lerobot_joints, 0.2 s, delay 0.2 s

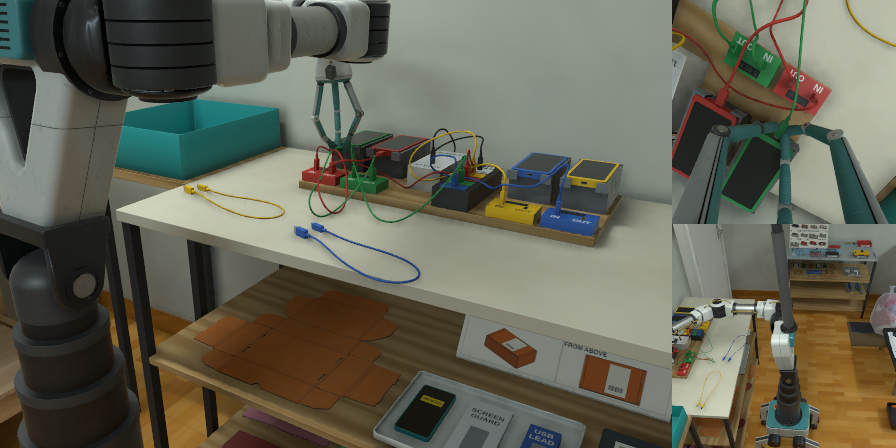R joints 95 4 -87 61 85 -96 -35, 723 14 81, 1 -8 -100, -1 100 -8, 5, tips 0 -15 199, 3 5 198, -5 5 197. Torso joints 272. Base. Camera -380 -700 403, 78 51 -36, 55 -84 0
{"j1.pos": 95.4, "j2.pos": 4.5, "j3.pos": -87.3, "j4.pos": 60.6, "j5.pos": 85.0, "j6.pos": -95.9, "j7.pos": -34.7, "grip.pos": 3, "thumb_x.pos": 0.0, "thumb_y.pos": -14.8, "thumb_z.pos": 198.5, "index_x.pos": 3.1, "index_y.pos": 4.9, "index_z.pos": 197.8, "middle_x.pos": -4.5, "middle_y.pos": 4.8, "middle_z.pos": 196.5, "t1.pos": 272.1, "forward.pos": 0.0, "left.pos": 0.0, "turn_left.pos": 0.0}

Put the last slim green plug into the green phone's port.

{"j1.pos": 95.5, "j2.pos": 3.6, "j3.pos": -87.3, "j4.pos": 58.5, "j5.pos": 84.7, "j6.pos": -95.6, "j7.pos": -35.8, "grip.pos": 10, "thumb_x.pos": 0.0, "thumb_y.pos": 8.1, "thumb_z.pos": 190.5, "index_x.pos": -18.8, "index_y.pos": -12.1, "index_z.pos": 185.9, "middle_x.pos": 14.6, "middle_y.pos": -8.2, "middle_z.pos": 186.5, "t1.pos": 272.0, "forward.pos": 0.0, "left.pos": 0.0, "turn_left.pos": 0.0}
